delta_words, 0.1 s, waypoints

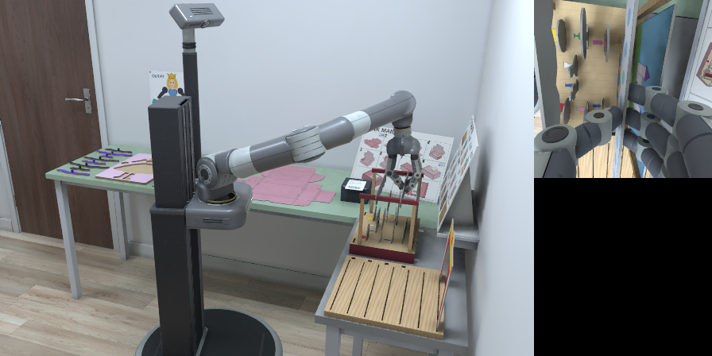R 489 627 1645, 13 99 -5, 94 -14 -30, 0, tips 0 -12 176, 30 10 178, 0 9 178, -30 7 178. Base. Camera 858, 0 35 94, 100 0 0

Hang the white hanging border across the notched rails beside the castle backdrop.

R down 4 tipleft 1t500497500i500502500m500502500r500502500 B500500500
